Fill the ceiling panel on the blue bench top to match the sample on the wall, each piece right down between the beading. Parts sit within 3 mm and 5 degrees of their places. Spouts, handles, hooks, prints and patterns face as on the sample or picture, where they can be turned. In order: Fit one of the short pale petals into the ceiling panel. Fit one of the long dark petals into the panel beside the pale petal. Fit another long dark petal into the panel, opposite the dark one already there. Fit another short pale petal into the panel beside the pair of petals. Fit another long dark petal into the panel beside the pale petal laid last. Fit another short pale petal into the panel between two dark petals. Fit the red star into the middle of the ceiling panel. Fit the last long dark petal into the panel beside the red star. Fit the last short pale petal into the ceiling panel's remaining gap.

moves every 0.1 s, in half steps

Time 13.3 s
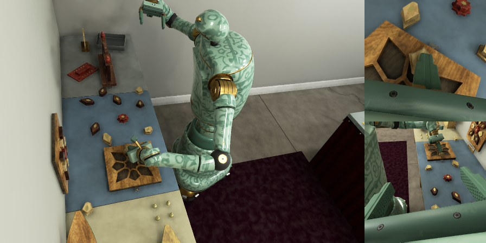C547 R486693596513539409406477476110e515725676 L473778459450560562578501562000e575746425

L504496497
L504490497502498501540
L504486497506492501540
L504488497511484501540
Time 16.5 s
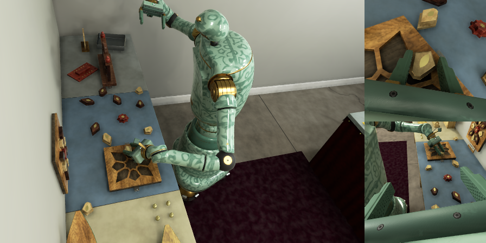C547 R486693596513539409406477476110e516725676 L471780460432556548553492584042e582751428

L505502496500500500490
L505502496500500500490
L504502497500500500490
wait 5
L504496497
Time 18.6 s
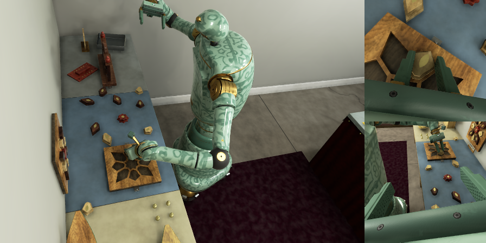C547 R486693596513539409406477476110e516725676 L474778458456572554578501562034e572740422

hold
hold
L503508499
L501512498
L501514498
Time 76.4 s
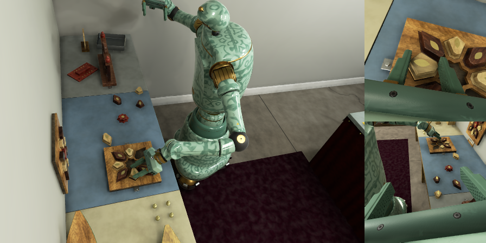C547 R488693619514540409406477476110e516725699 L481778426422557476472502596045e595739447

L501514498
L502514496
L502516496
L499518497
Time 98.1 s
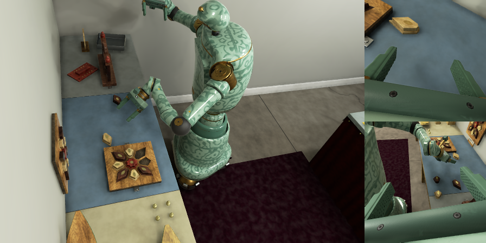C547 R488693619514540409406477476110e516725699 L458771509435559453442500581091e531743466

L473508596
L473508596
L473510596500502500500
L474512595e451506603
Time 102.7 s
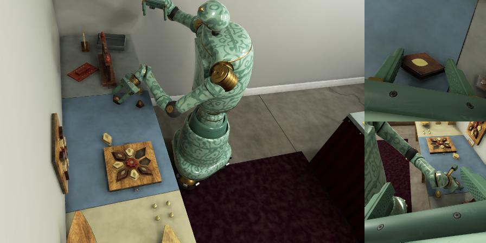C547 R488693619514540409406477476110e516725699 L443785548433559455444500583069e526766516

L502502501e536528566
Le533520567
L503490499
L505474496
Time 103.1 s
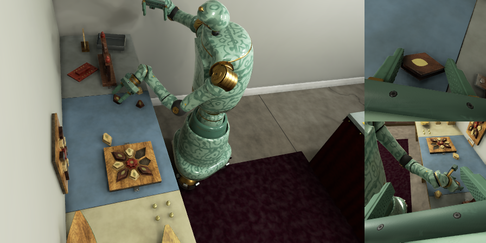C547 R488693619514540409406477476110e516725699 L443784548433560455445500583069e533772525

L510460480502506501500
L520456461502514501500
L530466432500522500500
L538474414500530500500
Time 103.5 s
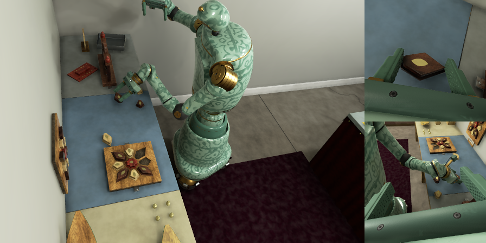C547 R488693619514539409406477476110e516725699 L447775540429560463453500588069e536774516

L542482405500532500500
L543488403500532500500
L543494403501534498500
L544496401501534498500
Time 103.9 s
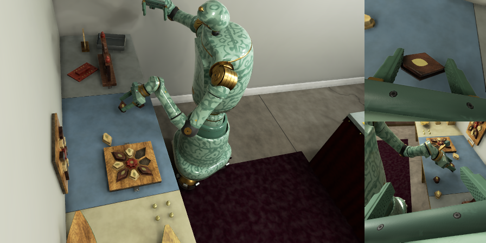C547 R488693619514539409406477476110e516725699 L456771520422560482477500597069e549775488

L547498400500532500500
L547500400500532500500
L547502400501532498500
L549504401503532499500e588400399
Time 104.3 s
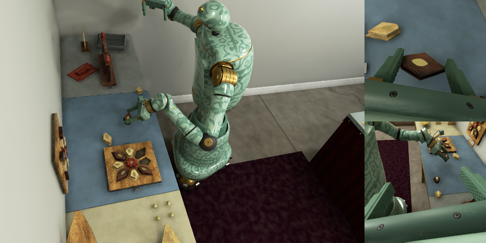C547 R488693619514539409406477476110e516725699 L466770499420560502502501600069e568759458

L549506399502534501500e587380414
L549506401500532500500e571358428
L539504419500526500500
L529504439499518502500
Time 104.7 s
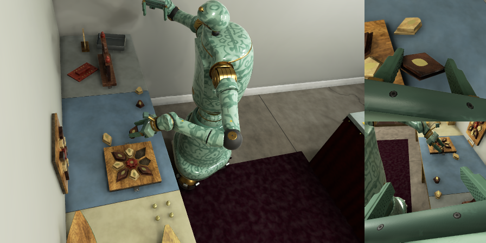C547 R488693619514539409406476476110e516725699 L475771480423560521526500597069e585728442

L524502445499514502500
L523502451499516502500
L527504447499520502500
L530508432501522503500e436390523
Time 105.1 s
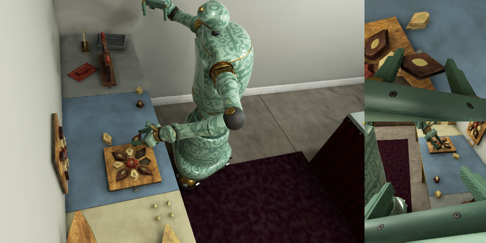C547 R488693619514539409406477476110e516725699 L481773470426560530538501593069e575692441

L528516436502522501500e458448517
L524524454500518500500
L514526473500510500500
L504522488
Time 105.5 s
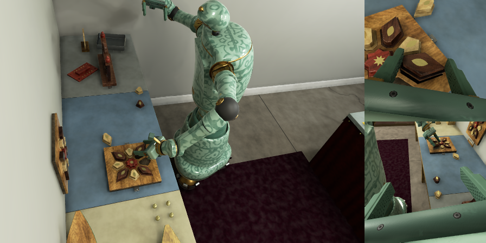C547 R488693619514540409406477476110e516725699 L486777460430560540550500587069e568688443

L500514496
L499506497
hold
hold
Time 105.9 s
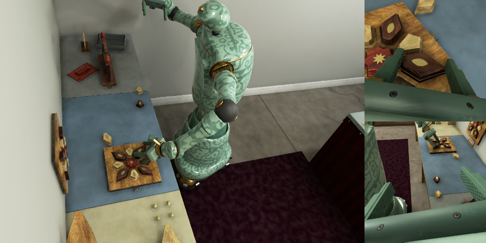C547 R488693619514540409406477476110e516725699 L486779460430560540549500587069e568689442

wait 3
L499504497
hold
L499504497
hold
hold
L502506496
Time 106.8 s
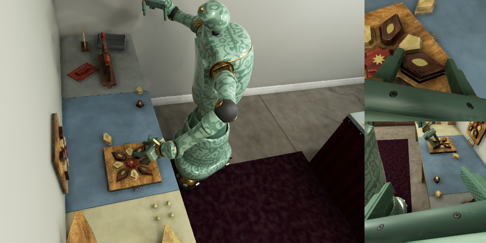C547 R488693619514540409406477476110e516725699 L485779460430560540549500587069e568689442

L505508496
L505508496502498501500
L502508496
L502512496
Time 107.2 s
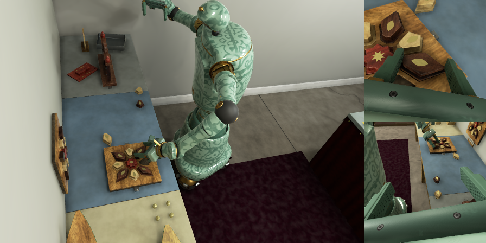C547 R488693619514540409406477476110e516725699 L486780460430559539549500587069e569691442

L502514496
L499516497
L499520497
hold
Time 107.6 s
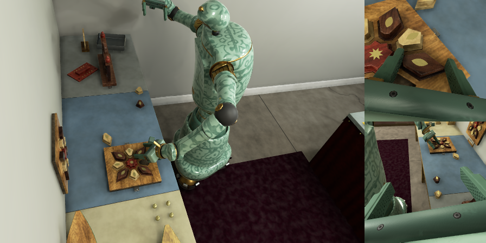C547 R488693619514539409406477476110e516725699 L486783460430559539549500587069e569694441

L500508496
hold
hold
L500508496500500500510
L500508496500500500509
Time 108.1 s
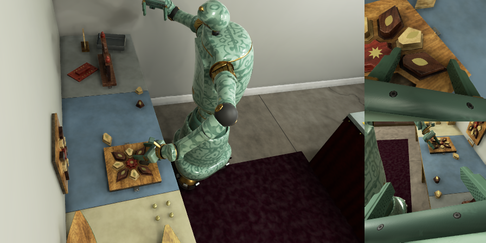C547 R488693619514539409406477476110e516725699 L486783460430559540549499587078e569694441

hold
hold
L501490498
L501472498
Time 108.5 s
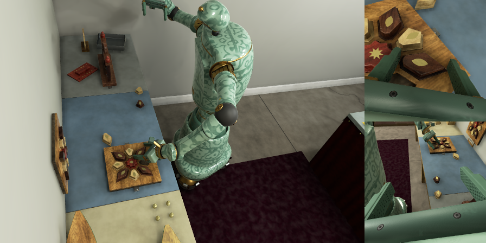C547 R488693619514540409406477476110e516725699 L486781460430559540549499587078e569693441

L500464513500498500500
L498466539500494500500
L496474565502492501489
L493484584502490501500
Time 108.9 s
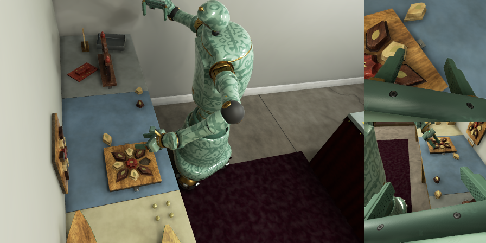C547 R488693619514539409406477476110e516725699 L485774471428559536544500590067e574690441

L494490596501488498500
L495492601501488498500
L495496601501490498500
L493496600500488500500
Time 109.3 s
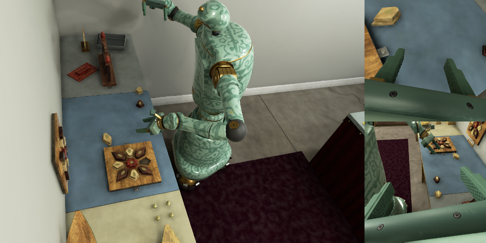C547 R488693619514540409406477476110e516725699 L483772494425560529536499593067e584714439

L496500599500488500500
L494500600500488500500
L494500600498488499500
L494502600498488499500
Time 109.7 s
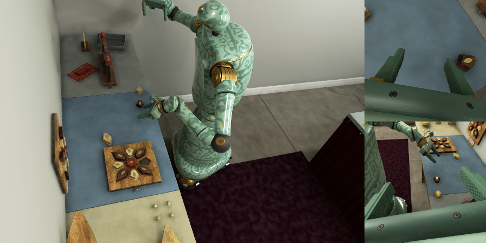C547 R488693619514540409406477476110e516725699 L481771516423560522526499596067e577747449

L494504600498490499500e411634612
L494506600500490500500
L493506602500488500500
L493508602498488499500
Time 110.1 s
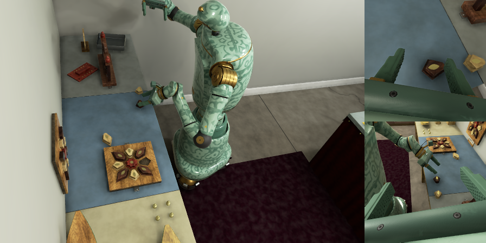C547 R488693619514540409406477476110e516725699 L479771539421560515517499598067e561770472

L493510602498488499500e441566654
L492512599500488500500e455550652
L492512595500488500500
L493514588500490500500
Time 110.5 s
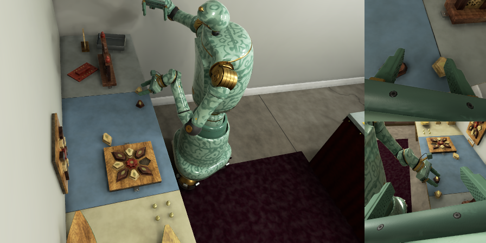C547 R488693619514540409406477476110e516725699 L476773560420560507508500600067e552780499

L493516575500492500500
L493520557502492501500
L494520538
L494518520500498500500
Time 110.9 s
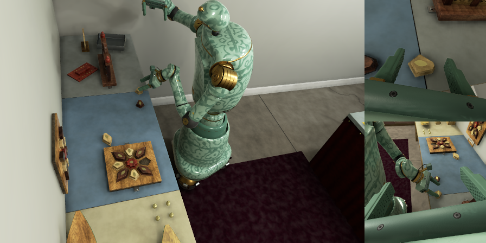C547 R488693619514540409406477476110e516725699 L474777572420560503503499600067e549781513

L497514505
L500508500
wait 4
L504500497
hold
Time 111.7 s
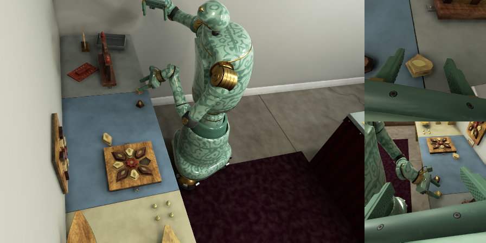C547 R488693619514540409406477476110e516725699 L474778572420560503503499600067e549781513

hold
hold
L496514495
L490526493502498501500
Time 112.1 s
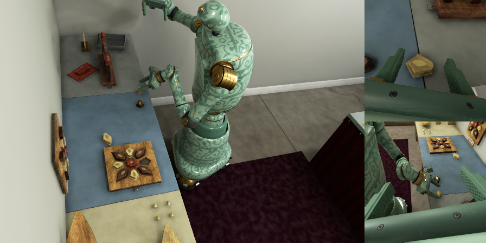C547 R488693619514540409406477476110e516725699 L473779572420560502503499600067e549781513

L491530491
L496526494500498500492
L500518496
L501510498
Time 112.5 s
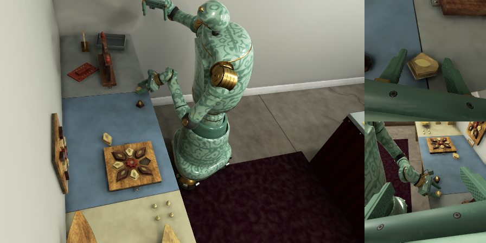C547 R488693619514540409406477476110e516725699 L472784571420560502501499600059e549781510

hold
hold
L504502497500500500460
L504502497500500500460
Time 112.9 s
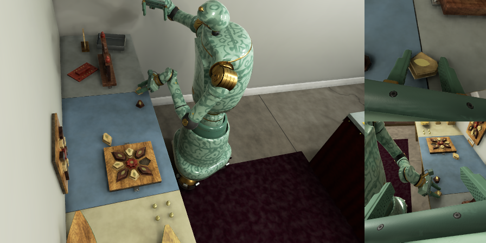C547 R488693619514540409406477476110e516725699 L472784572420560502501499600045e549781510

L501502498500500500490
L501502498500500500490
L501502498500500500490
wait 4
L504488497
L503472495
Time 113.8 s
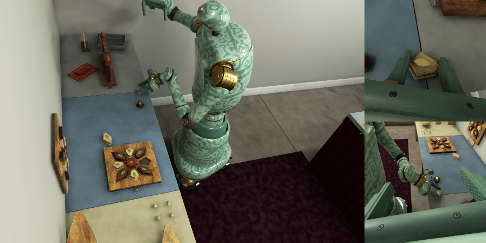C547 R488693619514540409406477476110e516725699 L472782571420560502502499600045e549781511

L503464477500492500500
L508462454502482501500
L510468433502472501500
L511476418499466502500
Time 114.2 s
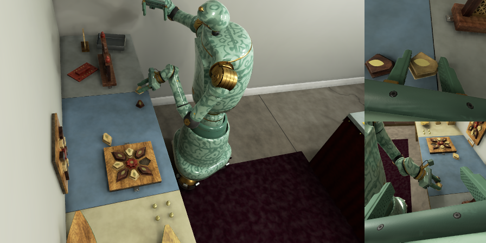C547 R488693619514539409406477476110e516725699 L473775560421560490486499599045e551782514

L513482410499464502500
L514488408500462500500
L514492408500462500500
L513492410499462502500
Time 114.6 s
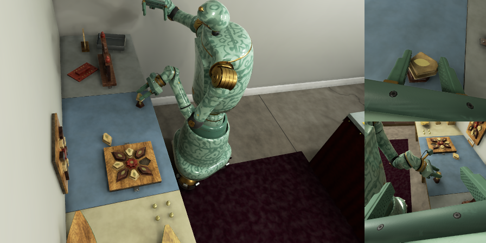C547 R488693619514539409406477476110e516725699 L476772541426560469460499592045e557784516

L513494410497462501500
L515496409498462499500
L514496411500464500500
L514498411500464500500
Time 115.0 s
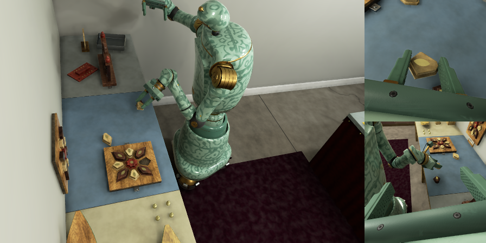C547 R488693619514539409406477476110e516725699 L479770522438560450437500578045e560785517

L515498409500462500500
L517500410499462502500
L516500412499464502500
L516500412500464500500
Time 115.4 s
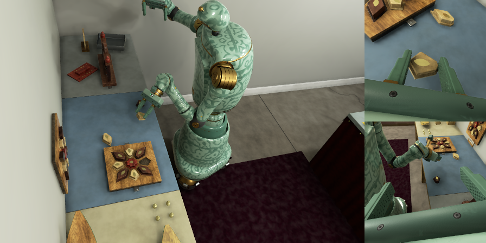C547 R488693619514540409406477476110e516725699 L482770503454560435418500557045e560785517

L518500413500464500500
L518502413500464500500
L518504413500464500500e473492500
L518504413500462500500e471490496
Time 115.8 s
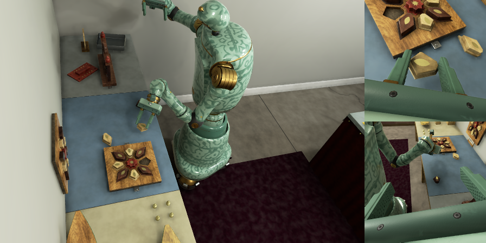C547 R488693619514539409406477476110e516725699 L486770486471560426407500537045e557784516

L517504414500464500500e468490497
L518504417500464500500
L518506417500464500500
L519508415500464500500
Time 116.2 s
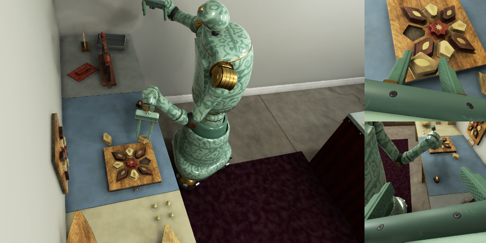C547 R488693619514539409406477476110e516725699 L490771466496560420400501506045e551782513

L519508415500464500500
L517510419497466501500
L516512425497468501500
L514516433500472500500
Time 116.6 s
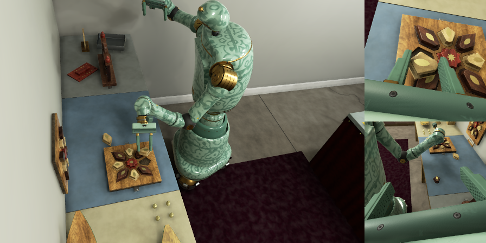C547 R488693619514540409406477476110e516725699 L494773449516559421402501481045e545779508

L511520447500478500500
L507526465500486500500
L505524482500492500500
L504518493
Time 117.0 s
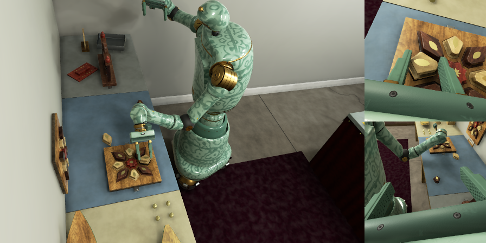C547 R488693619514540409406477476110e516725699 L495778443524559423404501471045e543777504

hold
hold
hold
L500506500
L502512501
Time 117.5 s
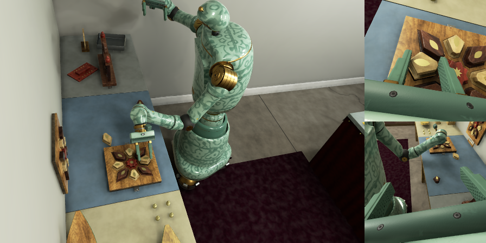C547 R488693619514540409406477476110e516725699 L495779443524559423404501471045e543777504

L502514501
L501516498502502501500
L501518498
L502520496
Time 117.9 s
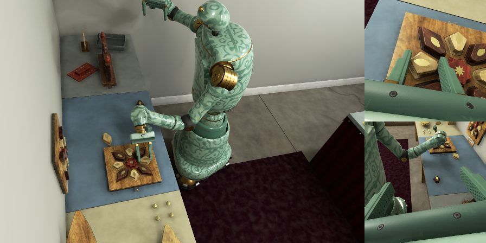C547 R488693619514539409406476476110e516725699 L495781444523559423404500472045e544778504

L501520498
hold
hold
L501508498502500501510
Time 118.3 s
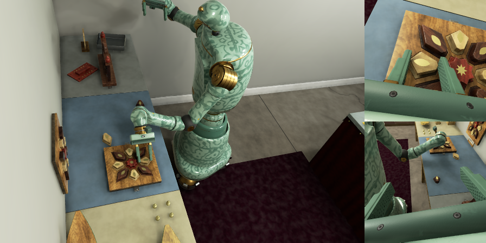C547 R488693619514539409406477476110e516725699 L495782443523559423404501472045e545778504

L501508498502500501508
L501506498
hold
L503498499
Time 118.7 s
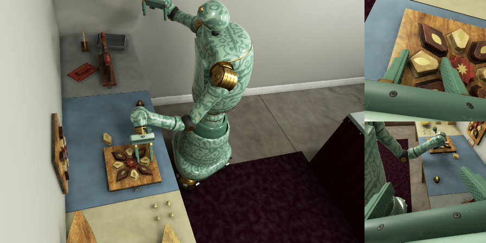C547 R488693619514540409406477476110e516725699 L495783444523560423404501472053e545778504

L501482498
L501462498498502499500
L505442503497508501500
L511428505499514502540e490494506
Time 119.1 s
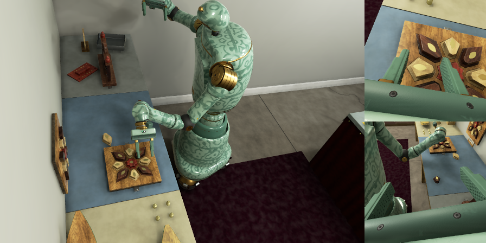C547 R488693619514540409406477476110e516725699 L495775444521559422403500475053e543777504

L517420511500524500540e496498503
L521420515500532500540e500502504
L520436517500532500527
L517454515500526500500
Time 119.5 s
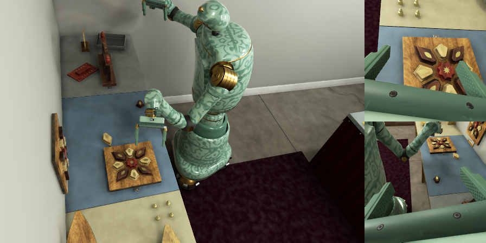C547 R488693619514540409406477476110e516725699 L499756448502560420400500498110e544777503

L515468510500520500500
L511480505499514502500
L506492501
L503500499500502500500
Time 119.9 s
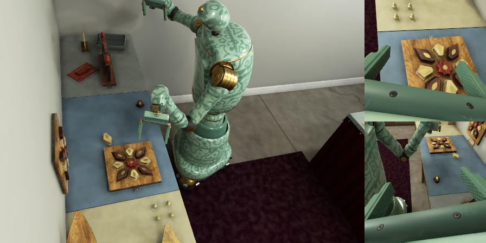C547 R488693619514540409406477476110e516725699 L501752450494559420400499507110e545778503

hold
hold
hold
hold
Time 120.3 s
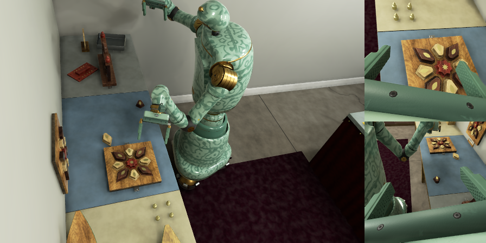C547 R488693619514540409406477476110e516725699 L501752450494559420400499507110e545778503

hold
L501504498
hold
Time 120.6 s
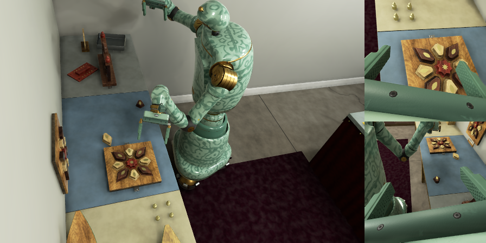C547 R488693619514540409406477476110e516725699 L500752450494559420400499507110e545778503

hold
hold
hold
hold
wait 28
done
